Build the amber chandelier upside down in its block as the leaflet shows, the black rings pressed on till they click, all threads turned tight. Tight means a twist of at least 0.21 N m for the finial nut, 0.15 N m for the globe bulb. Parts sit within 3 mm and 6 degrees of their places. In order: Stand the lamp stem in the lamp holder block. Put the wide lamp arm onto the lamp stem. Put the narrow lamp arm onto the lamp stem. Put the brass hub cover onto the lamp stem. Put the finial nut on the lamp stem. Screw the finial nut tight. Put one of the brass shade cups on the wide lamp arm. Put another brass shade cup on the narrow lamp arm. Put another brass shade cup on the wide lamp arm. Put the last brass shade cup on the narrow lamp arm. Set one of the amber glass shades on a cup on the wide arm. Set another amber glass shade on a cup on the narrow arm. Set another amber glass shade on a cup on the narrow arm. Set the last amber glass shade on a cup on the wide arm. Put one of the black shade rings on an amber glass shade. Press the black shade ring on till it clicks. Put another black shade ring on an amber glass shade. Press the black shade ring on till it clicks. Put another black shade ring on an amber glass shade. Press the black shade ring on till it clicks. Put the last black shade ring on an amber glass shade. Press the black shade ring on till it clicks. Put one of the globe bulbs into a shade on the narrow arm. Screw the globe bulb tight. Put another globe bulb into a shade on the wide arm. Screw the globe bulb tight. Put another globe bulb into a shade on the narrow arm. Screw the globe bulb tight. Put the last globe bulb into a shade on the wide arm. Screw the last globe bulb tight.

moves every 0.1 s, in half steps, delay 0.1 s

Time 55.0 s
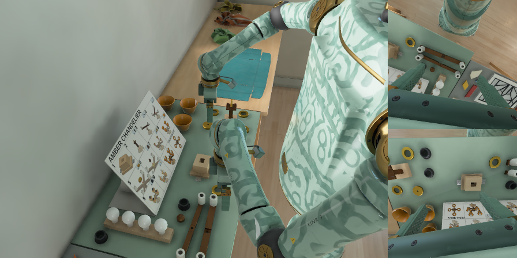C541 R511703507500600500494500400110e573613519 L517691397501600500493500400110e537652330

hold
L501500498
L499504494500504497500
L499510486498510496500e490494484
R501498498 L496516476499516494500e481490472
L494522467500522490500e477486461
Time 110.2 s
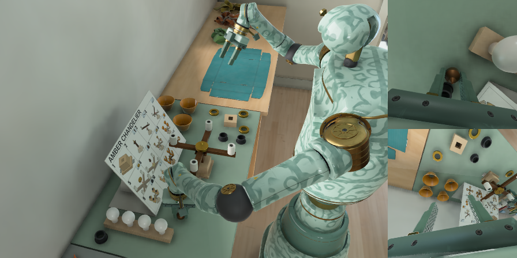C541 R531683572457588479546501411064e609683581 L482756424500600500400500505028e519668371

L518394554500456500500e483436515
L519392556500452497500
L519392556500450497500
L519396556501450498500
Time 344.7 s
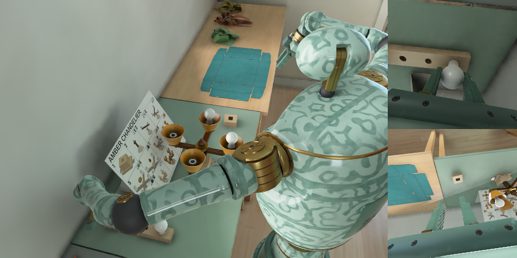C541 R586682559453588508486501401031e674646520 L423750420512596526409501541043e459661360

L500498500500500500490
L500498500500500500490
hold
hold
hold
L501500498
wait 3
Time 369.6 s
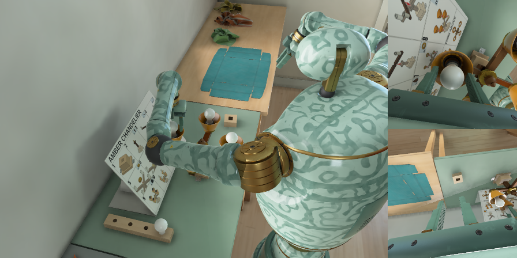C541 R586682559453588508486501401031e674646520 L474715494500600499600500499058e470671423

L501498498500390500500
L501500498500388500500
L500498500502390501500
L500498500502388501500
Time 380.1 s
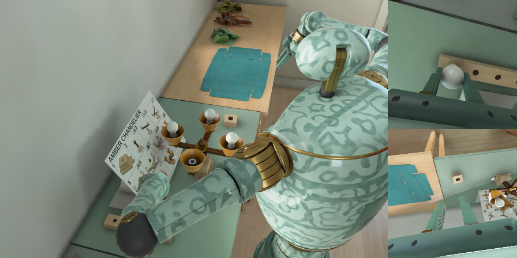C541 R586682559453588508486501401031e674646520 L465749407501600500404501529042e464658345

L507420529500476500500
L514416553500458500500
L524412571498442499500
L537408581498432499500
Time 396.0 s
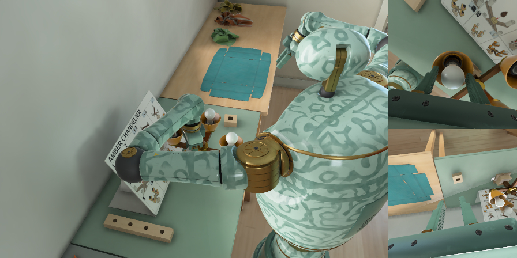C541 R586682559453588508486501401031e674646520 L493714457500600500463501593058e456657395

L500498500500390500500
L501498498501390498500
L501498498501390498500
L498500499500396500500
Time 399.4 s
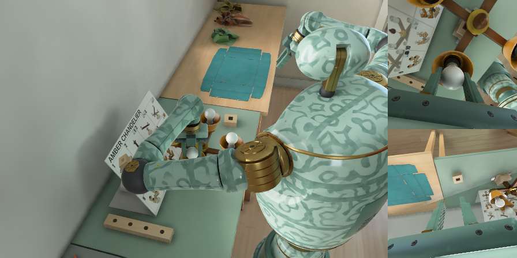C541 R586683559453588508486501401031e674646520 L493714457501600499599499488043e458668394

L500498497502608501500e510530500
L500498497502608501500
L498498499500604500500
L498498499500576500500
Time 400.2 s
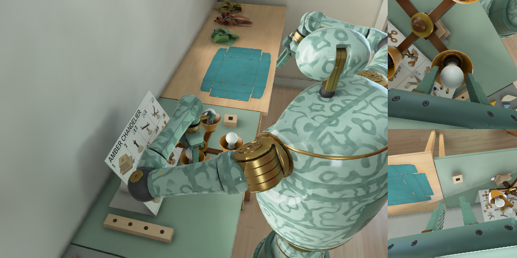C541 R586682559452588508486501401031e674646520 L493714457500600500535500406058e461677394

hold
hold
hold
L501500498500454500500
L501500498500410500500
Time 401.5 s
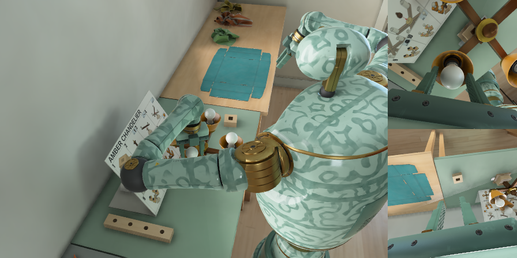C541 R586683559453588508486501401031e674646520 L493714457500600499595500533058e457666395

L500498500500388500500e496484502
L500500500500390500500
L500500500500390500500
L500498500500390500500
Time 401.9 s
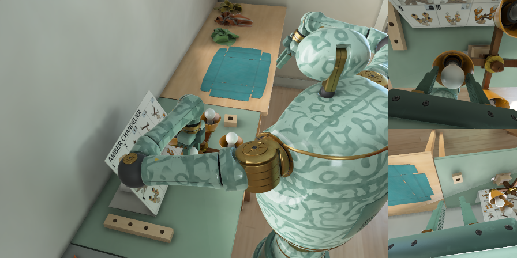C541 R586683559453588508486501401031e674646520 L493715457500600499540500591058e456661395

L500498500500390500500
L501500498500390500500
L501500498500390500500
L500498500500388500500
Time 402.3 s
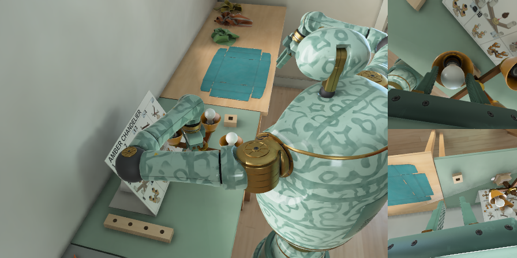C541 R586682559453588508486501401031e674646520 L493714457500600499462501592058e456656395

L500498500500388500500
L500498500500390500500
L500498500501390498500
L500500500501396498500
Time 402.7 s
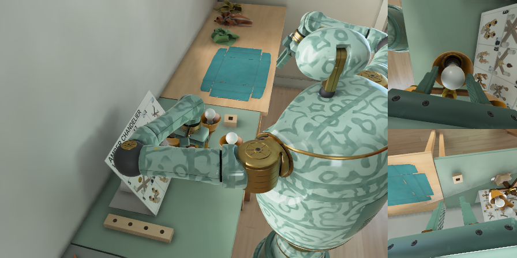C541 R586683559453588508486501401031e674646520 L493714457500600499406500535058e455652396

L500500497500424500500
L500498497500458500460
L501498498500482500460
L500500500500494500460
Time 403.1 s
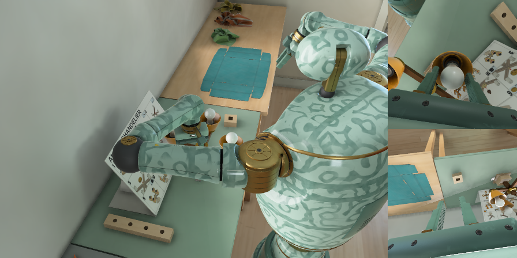C541 R586683559453588508486501401031e674646520 L493714457500600500402500480044e455648396

L500500500500500500490
L500500500500502500490
L500500500500502500490
hold
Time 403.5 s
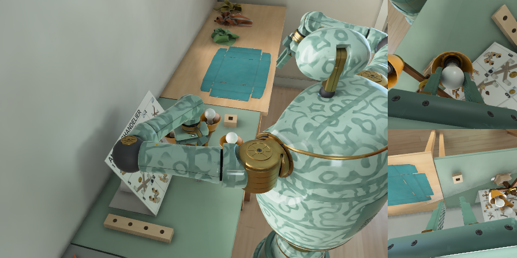C541 R586682559453588508486501401031e674646520 L493714457501600499403500478042e455648396

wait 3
L501500498500544500500
L501500498500590500500e501524498
L501500498500610500500
L501500498500610500500
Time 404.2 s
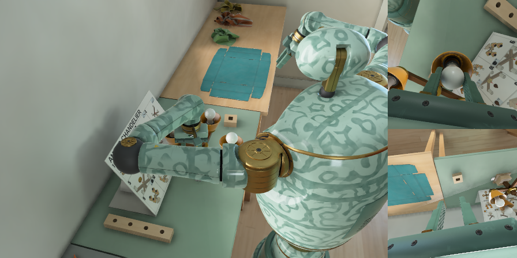C541 R586683559453588508486501401031e674646520 L493714457500600499400500510042e455651396

L500500500500610500500
L500500500500612500500
L501500498500612500500
L501500498500610500500
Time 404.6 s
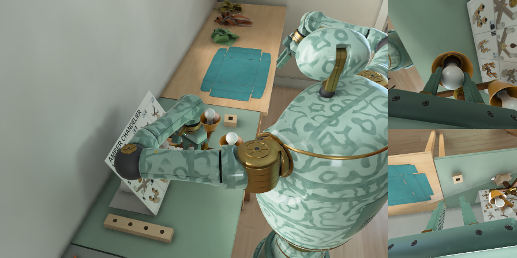C541 R586682559453588508486501401031e674646520 L493714457501600499439501579042e455655395

L501500498500612500500
L501500498500612500500
L501500498500612500500
L501500498500610500500
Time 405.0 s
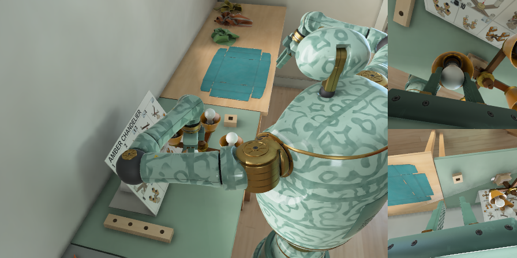C541 R586683559453588508486501401031e674646520 L493715457501600499516500599042e456659395

L501500498500610500500e506528499
L501500498500610500500
L501500498500612500500
L500500497500612500500
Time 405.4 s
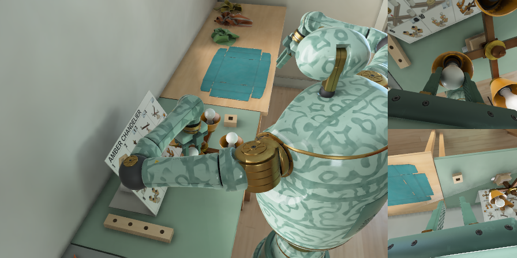C541 R586683559453588508486501401031e674646520 L493715457501600499582500557042e457665395

L500500497500610500500
L500500497500610500500
L498500499500610500500
L498500499500606500500e510530500
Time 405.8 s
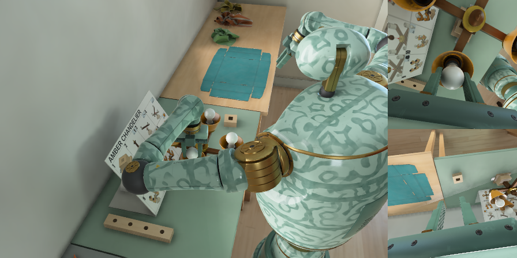C541 R586683559453588508486501401031e674646520 L493715457501600499598499478042e458669394

L500500497500576500500
L501500498500542500500
L501498498500518500500
hold
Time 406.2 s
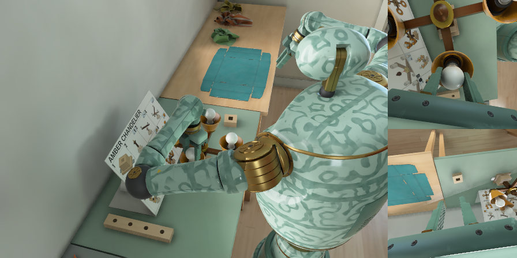C541 R586683559453588508486501401031e674646520 L493715457500600500571499430042e460674394

L501498498500502500500
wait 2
L505498497500498500500
L509498495500494500500
L507498495500494500500
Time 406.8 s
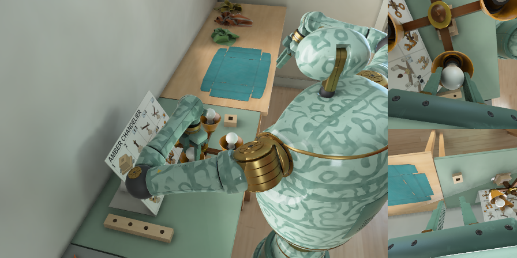C541 R586683559453588508486501401031e674646520 L493715457500600500570500429042e460674395

hold
hold
L501498498500500500516
hold
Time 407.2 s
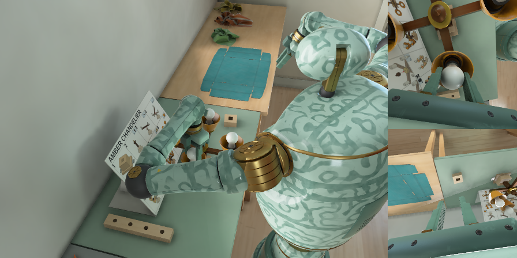C541 R586683559453588508486501401031e674646520 L494715457500600500572500431042e460673395

hold
hold
hold
hold
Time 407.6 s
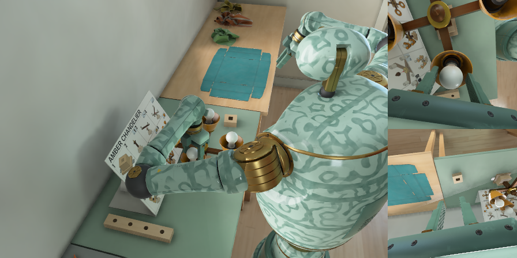C541 R586683559453588508486501401031e674646520 L494715456500600500572500431058e460673395

hold
L501472498
L500442497
L495430493
L487434484
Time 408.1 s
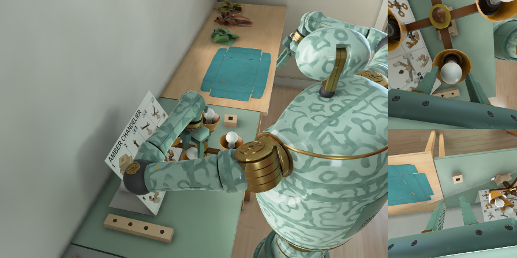C541 R586682559453588508486501401031e674646520 L494709456500600500572500431058e458669395

L468448464
L449462443
L430470425
L422470416
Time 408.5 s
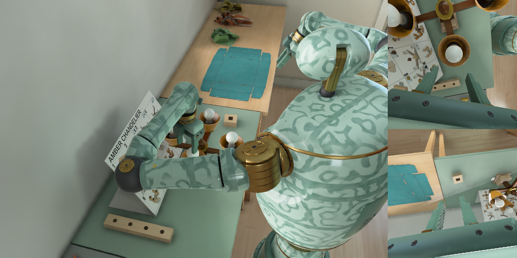C541 R586683559452588508486501401031e674646520 L487698449500600500572500431058e455660387

L421472413498500499500
L428474418
L442478435
L460484454
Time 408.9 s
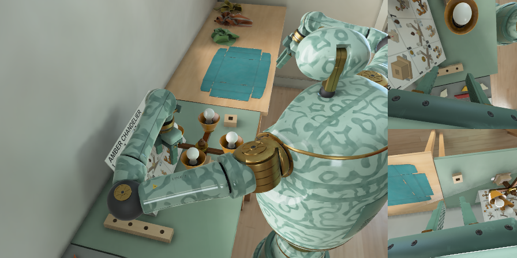C541 R586682559452588508486501401031e674646520 L471692432501600500572500431058e457655363

L478492477
hold
L498500499
hold
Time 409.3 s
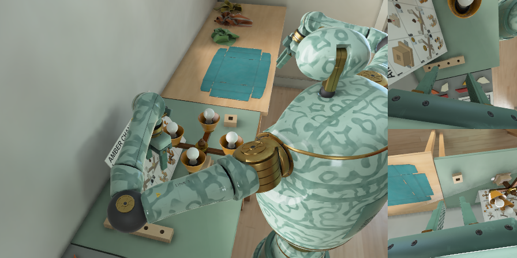C541 R586682559452588508486501401031e674646520 L466689426501600500572499431058e459652356

hold
hold
hold
hold
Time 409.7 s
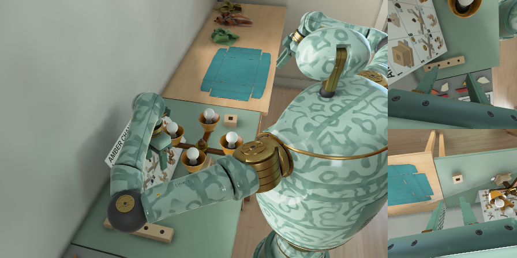C541 R586682559453588508486501401031e674646520 L465690426500600499572499431058e459652356

hold
hold
hold
hold
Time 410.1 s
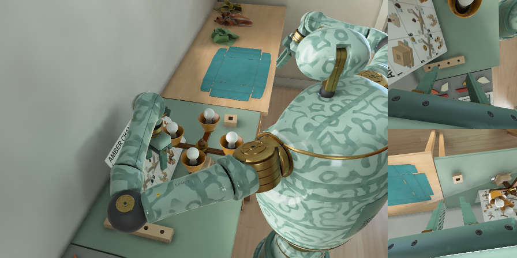C541 R586682559453588508486501401031e674646520 L465690426500600499572499431058e459652356

done
